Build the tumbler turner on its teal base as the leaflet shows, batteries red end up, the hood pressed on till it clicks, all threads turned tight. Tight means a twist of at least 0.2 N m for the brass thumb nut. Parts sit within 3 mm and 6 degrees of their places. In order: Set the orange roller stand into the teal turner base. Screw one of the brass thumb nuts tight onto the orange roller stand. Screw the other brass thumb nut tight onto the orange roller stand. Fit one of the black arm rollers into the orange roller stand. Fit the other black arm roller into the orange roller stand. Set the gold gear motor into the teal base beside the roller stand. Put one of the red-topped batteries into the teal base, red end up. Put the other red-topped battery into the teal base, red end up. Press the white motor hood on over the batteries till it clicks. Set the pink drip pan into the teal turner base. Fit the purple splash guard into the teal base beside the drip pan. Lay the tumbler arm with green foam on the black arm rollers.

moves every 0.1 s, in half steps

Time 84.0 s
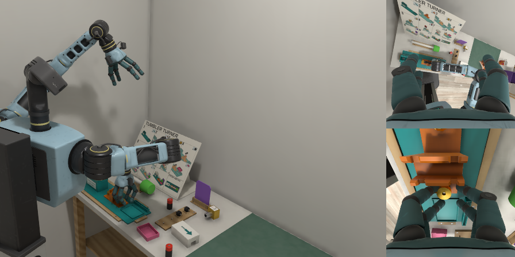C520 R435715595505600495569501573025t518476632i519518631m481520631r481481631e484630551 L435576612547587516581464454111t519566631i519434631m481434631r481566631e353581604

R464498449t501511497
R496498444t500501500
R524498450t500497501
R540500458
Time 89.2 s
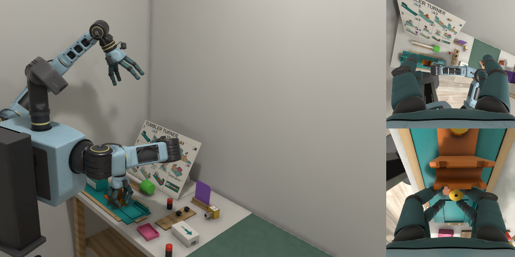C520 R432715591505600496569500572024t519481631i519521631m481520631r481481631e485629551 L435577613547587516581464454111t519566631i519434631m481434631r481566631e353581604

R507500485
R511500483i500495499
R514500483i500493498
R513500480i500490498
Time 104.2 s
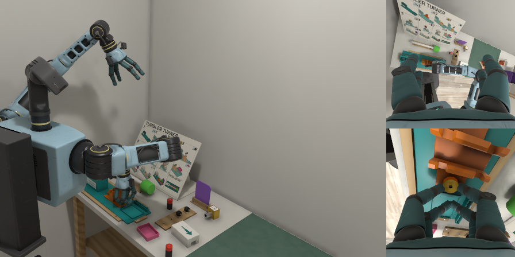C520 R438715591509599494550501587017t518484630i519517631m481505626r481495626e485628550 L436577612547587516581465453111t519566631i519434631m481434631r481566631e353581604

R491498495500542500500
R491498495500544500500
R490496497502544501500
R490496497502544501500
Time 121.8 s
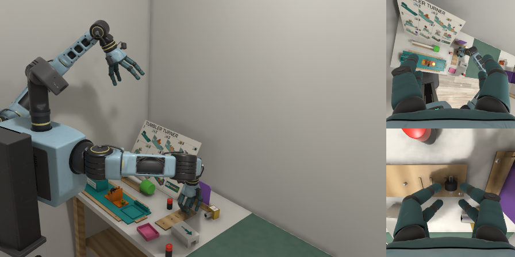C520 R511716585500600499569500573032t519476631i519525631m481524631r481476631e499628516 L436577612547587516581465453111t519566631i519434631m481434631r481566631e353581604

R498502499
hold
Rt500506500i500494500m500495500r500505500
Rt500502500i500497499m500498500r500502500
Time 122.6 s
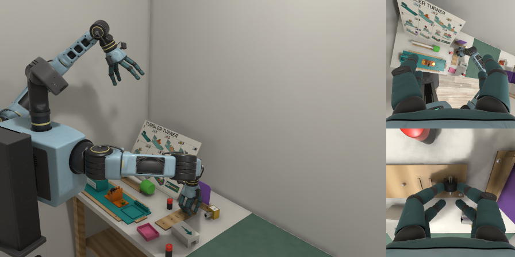C520 R511716585500600500569500573020t519482631i519519631m481518631r481482630e499628516 L435577612547587516581464453111t519566631i519434631m481434631r481566631e353581604

Rt500498500m500497501r500503501
Rt500504499i500494498m500497499r500503499
Rt500509497i500487496m500491496r500509496
Rt500513495i500482493m500486493r500514493
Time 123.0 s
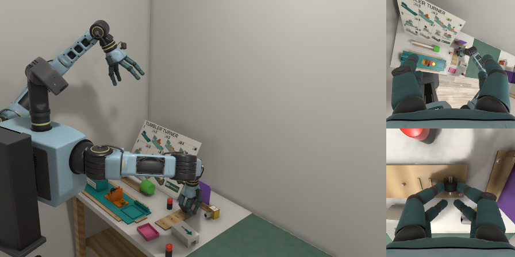C520 R511716585500600500569500573018t519483631i519518631m481512629r481488629e499628516 L436577612547587516581464453111t519566631i519434631m481434631r481566631e353581604

Rm500488495r500512495
Rt500511496i500483493
hold
Rt500510497
hold
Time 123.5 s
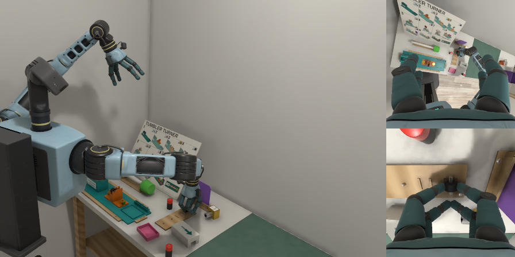C520 R511716585500600500569500573017t519484630i519518631m481506627r481494627e499628516 L435577612547587516581464453111t519566631i519434631m481434631r481566631e353581604

hold
R496474499
R489450501
R461430508
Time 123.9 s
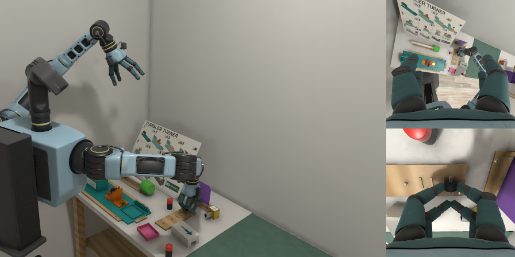C520 R510713585500600500569500572017t519484631i519517631m481506627r481494627e500627515 L436577612547587516581464453111t519566631i519434631m481434631r481566631e353581604

R429426513498500503500e501474498
R400436521489500511500e494476531
R381452526480500520500e490480558
R370468531474500523500
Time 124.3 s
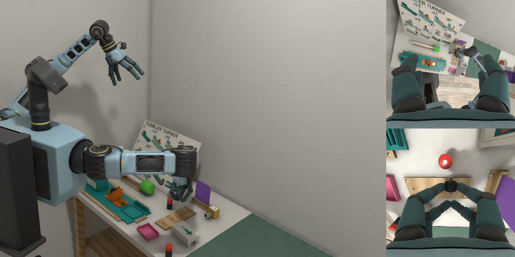C520 R497703588496600496569506572017t519484631i519517631m481506627r481494627e499624518 L435576612547587516581465453111t519566631i519434631m481434631r481566631e353580604

R364476531474500523500
R361480532478500521500
R361482529480500520500
R360482530480500520500e466502583
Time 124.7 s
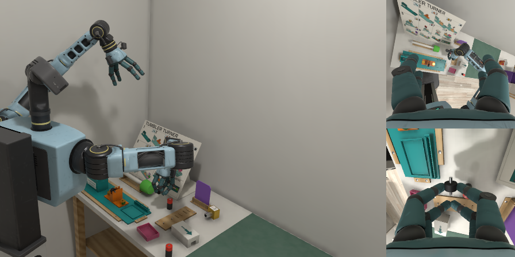C520 R475699593484597483567524570017t519484631i519517631m481506627r481494627e496623530 L436577612547587516581465453111t519566631i519434631m481434631r481566631e353581604

R361482529480500520500e463504583
R360482530481500521500e458506584
R360484530481500521500e453510583
R367488528478500521500
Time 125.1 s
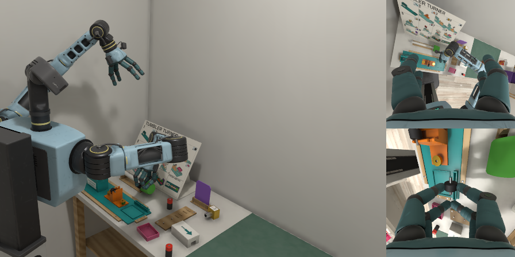C520 R452696598474592472564538567017t519484631i519517631m481506627r481494627e490624544 L435577612547587516581465454111t519566631i519434631m481434631r481566631e353581604

R375494527478500521500
R394506522484500518500
R415516518
R447520510
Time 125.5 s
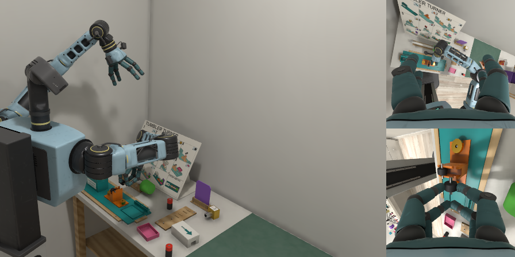C520 R434697602465586462559551562017t519484631i519517631m481506627r481494627e482628554 L435577613547587516581464454111t519566631i519434631m481434631r481566631e353581604

R472516504
hold
hold
hold
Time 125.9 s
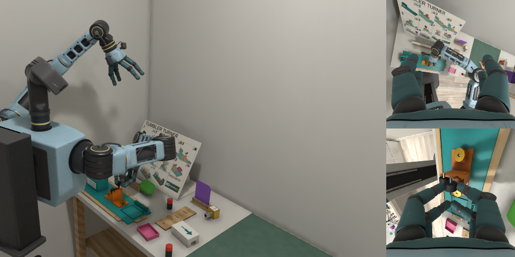C520 R431699603464586463559552562017t519484631i519517631m481506627r481494627e480630556 L435577612547587516581464453111t519566631i519434631m481434631r481566631e353581604

R498500499
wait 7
R501500498
R502504497500498500500
R504508495
R501510496
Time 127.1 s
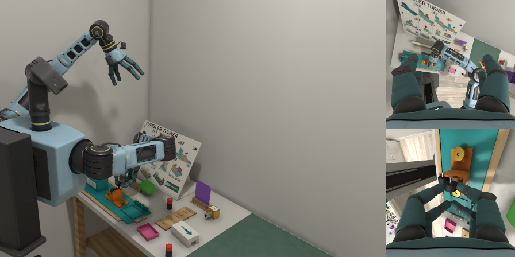C520 R431700602465586462558552563017t519484631i519517631m481506627r481494627e480630556 L435577612547587516581464453111t519566631i519434631m481434631r481566631e353581604

R500512497
R498514499
R498514499
R497514498
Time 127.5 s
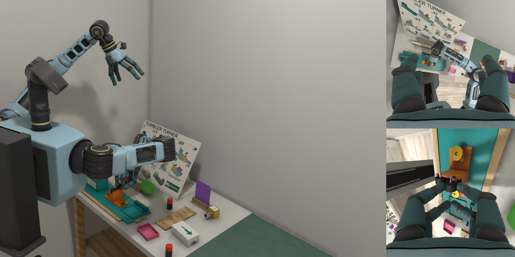C520 R431702602465586462558552563017t519484631i519517631m481506627r481494627e480631556 L435577612547587516581464453111t519566631i519434631m481434631r481566631e353581604

R498514499
R500516497
R498512499
hold
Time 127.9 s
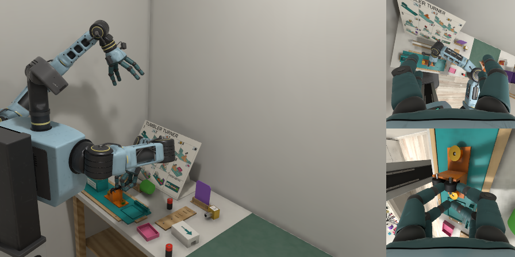C520 R431704602465586462558552563017t519483631i519517630m481506627r481494627e479632556 L435577613547587516581464454111t519566631i519434631m481434631r481566631e353581604

R498504499
hold
hold
Rt500508498i500487496m500497499r500503499
R500500500t500503500i500496499m500499500r500501500
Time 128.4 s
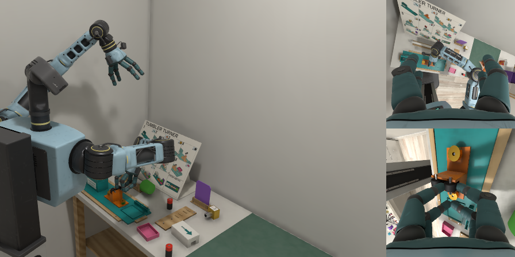C520 R431705602465586462558552563017t519483631i519517630m481506627r481494627e479633556 L435577612547587516581464453111t519566631i519434631m481434631r481566631e353581604

Rt500499500i500501500m500501500r500499500
Rt500497500i500503500m500503500r500497500
Rt500496499i500505500m500505500r500495500
hold
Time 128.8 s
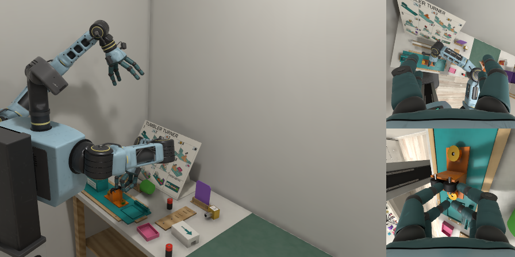C520 R432705603465586462558552563023t519480631i519519631m481509627r481491627e479633556 L435577612547587516581464453111t519566631i519434631m481434631r481566631e353581604

Ri500501500
Ri500501500m500506502r500494502
Rm500508502r500492502
Rm500508503r500492503
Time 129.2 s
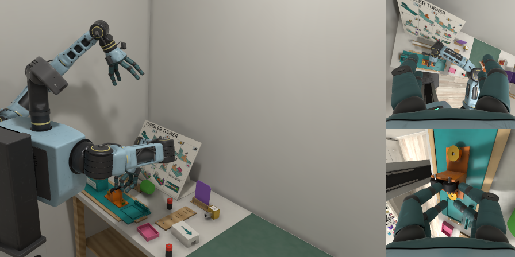C520 R432705603465586462558552563027t519478631i519522631m481515629r481485629e479633556 L435577612547587516581464453111t519566631i519434631m481434631r481566631e353581604

R500498500m500507502r500494502
R508482506r500496501
R517460513m500503501r500497501
R541442506e513466490
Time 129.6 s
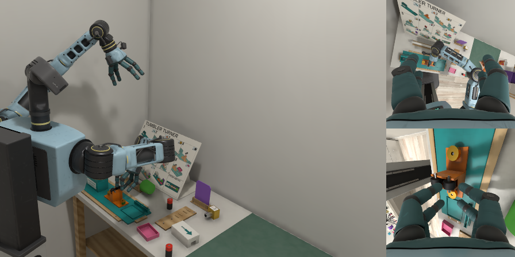C520 R433703604465586462558552563028t519478631i519522631m481521631r481479630e479632556 L435577612547587516581464453111t519566631i519434631m481434631r481566631e353581604

R566436490t500495500i500506500m500506500r500493500
R588448462506502492500t500491500i500509500m500510500r500490500
R599466435511504486500
R602482417515506481500
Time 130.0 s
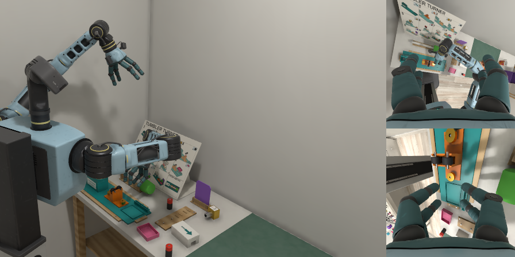C520 R445694600467588465560548564042t519471631i519529631m481529631r481471631e487626548 L435577613547587516581464453111t519566631i519434631m481434631r481566631e353580604

R601494409515506481500
R602500407513506483500e554482382
R604504409512504484500e543486379
R608504417512504484500e532492383
